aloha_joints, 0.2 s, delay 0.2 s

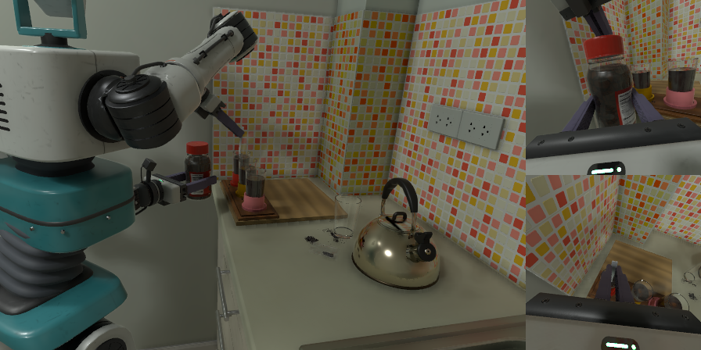R joints 116 -2 -119 80 -104 84 113, 611 -53 209, 64 -39 -67, -52 -85 0, 9. L joints 14 16 -72 111 112 66 80, 467 -21 88, 99 -16 0, -16 -99 0, 74. Torso joints 388. Base. Camera -332 -654 437, 84 45 -32, 48 -87 5
[0.236, 0.278, -1.255, 1.930, 1.958, 1.147, 1.395, 0.58, 2.028, -0.038, -2.068, 1.402, -1.821, 1.460, 1.967, 0.07, 0.388, 0.000, 0.000, 0.000]

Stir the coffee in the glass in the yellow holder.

[0.235, 0.278, -1.255, 1.929, 1.955, 1.146, 1.397, 0.50, 2.005, -0.060, -2.100, 1.352, -1.821, 1.425, 1.957, 0.00, 0.390, 0.000, 0.000, 0.000]
